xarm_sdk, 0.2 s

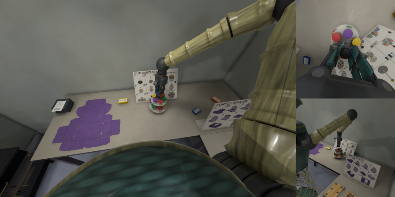R 654 -212 225, -1 0 -100, 91 42 0, 29. Base. Camera 126 -15 781, 64 -13 -76, -19 -98 0
arm.set_servo_cartesian([654.1, -212.0, 225.3, -179.8, -0.3, 114.9])
arm.set_gripper_position(219)
base.move(0.0, 0.0, 0.0)

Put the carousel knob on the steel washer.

arm.set_servo_cartesian([654.3, -212.4, 222.0, -179.8, -0.3, 114.9])
arm.set_gripper_position(0)
